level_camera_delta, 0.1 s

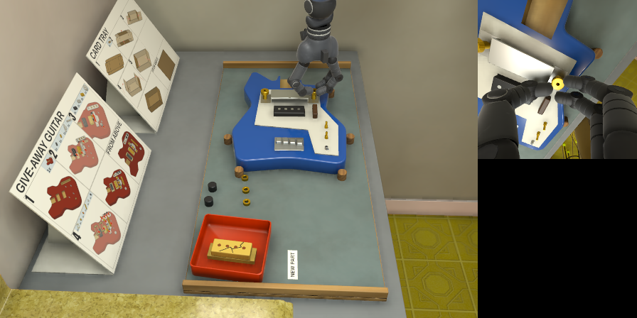R 175 828 1187, 1 100 0, 95 0 32, 9, tips 0 -19 158, 15 18 160, -15 6 159. Base. Camera 911, -3 67 74, 100 5 0

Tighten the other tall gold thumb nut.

R498501499500549499491t500506497i500494497m500497499 B500500500
